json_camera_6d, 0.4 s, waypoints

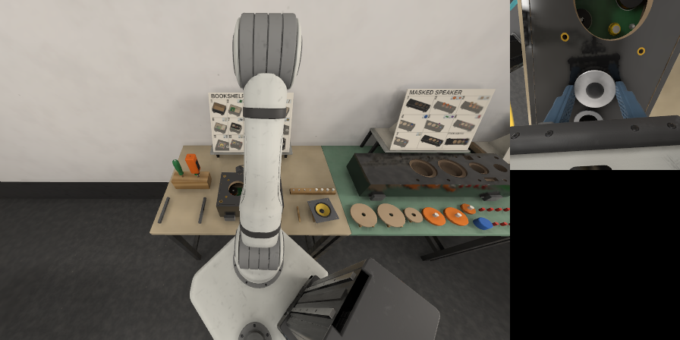R 24 77 792, 0 62 78, -26 -76 60, 56. Base. Head -45 51. Camera 806, 0 -63 -78
{"arm": {"position": [0.024, 0.077, 0.792], "rotation": [-0.967, 0.201, -0.158, -0.255, -0.755, 0.604], "gripper": 0.056}, "base": [0.000, 0.000, 0.000], "head": [-0.780, 0.892]}

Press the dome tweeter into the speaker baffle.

{"arm": {"position": [0.023, 0.079, 0.796], "rotation": [-0.967, 0.200, -0.158, -0.255, -0.756, 0.602], "gripper": 0.046}, "base": [0.000, 0.000, 0.000], "head": [-0.779, 0.892]}
